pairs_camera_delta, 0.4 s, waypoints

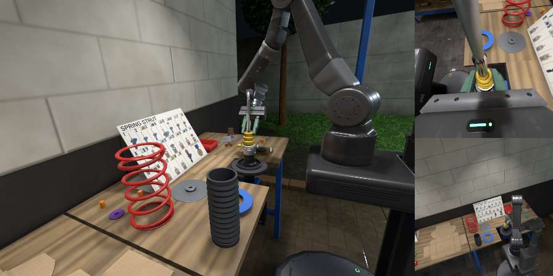R 177 -26 834, -28 88 -38, -88 -8 46, 36. Base. Camera 418, -8 -95 -30

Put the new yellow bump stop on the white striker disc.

position x=+0 y=+1 z=+0 rotation rx=+0.4 ry=+0.0 rz=-0.1 grip=+18 | base forward=+0 left=+0 turn_left=+0.0
